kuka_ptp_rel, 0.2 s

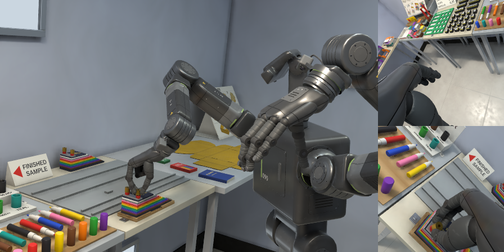R joints 132 22 -119 115 82 -83 123, 473 -103 93, 0 0 -100, 82 -57 0, 7, tips 16 36 124, 24 58 125, 6 57 125, -10 43 56, -22 42 51. L joints 20 112 23 88 110 -88 7, 381 495 354, 0 0 -100, -100 0 0, 96, tips 15 12 123, 21 -106 124, 4 -106 125, -13 -107 122, -28 -104 102. Torso joints 213. Base. Camera 788 1195 556, -32 -93 -19, -95 31 10

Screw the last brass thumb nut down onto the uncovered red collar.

R: PTP_REL {A1 -1.39, A2 -5.30, A3 0.21, A4 -8.15, A5 9.74, A6 -8.15, A7 13.75}
R: GRIP(0.0)
L: PTP_REL {A1 0.07, A2 0.19, A3 0.13, A4 -0.08, A5 0.14, A6 -0.11, A7 0.03}
SET_torso({t1 -1.1})
